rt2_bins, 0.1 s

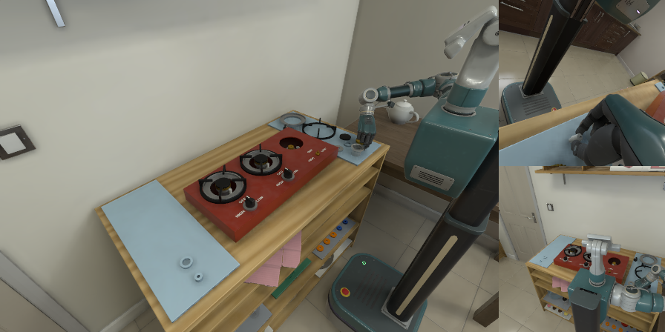R 327 -224 893, -1 0 -100, -56 83 1, 1, tips 15 34 124, 16 56 125, 6 44 72, -10 40 64, -21 39 57. Base. Camera 15 862 1558, 57 -55 -61, -72 -69 -4

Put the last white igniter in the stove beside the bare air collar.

0 128 128 132 128 128 128 255 128 128 128 128 128 128 128 128 127 128 128 127 128 128 128 128 128 128
